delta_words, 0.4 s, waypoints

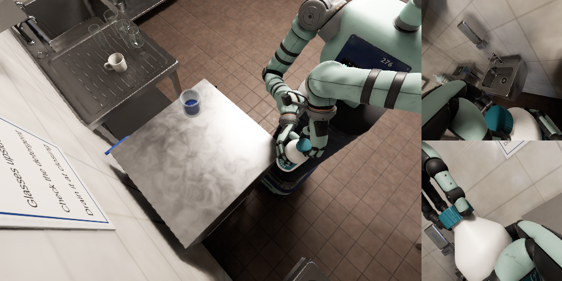R 245 675 220, 46 12 -88, -89 -1 -46, 62, tips 14 -8 103, 17 69 106, 3 66 107. L 244 597 226, -4 100 3, -22 -4 98, 31, tips 11 -12 104, 17 -56 106, 3 -54 105. Camera 1891, -4 92 39, 100 4 0

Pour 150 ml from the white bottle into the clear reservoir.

R right 1 tipaway 0 close 15t499508501i500476495m501486496 L right 1 tipaway 2 ccw 48 tipright 1 close 15t505469491i500520492m501510496
